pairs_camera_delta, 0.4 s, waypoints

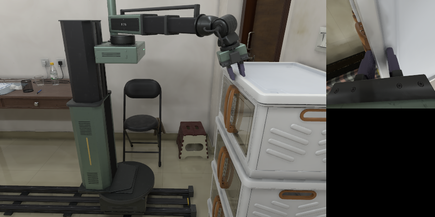R 279 -129 821, 35 87 34, 94 -31 -16, 27. Base. Camera 1344, 0 -93 -38

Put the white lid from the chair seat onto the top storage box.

position x=+0 y=+0 z=+0 grip=+24 | base forward=+0 left=+0 turn_left=+0.0
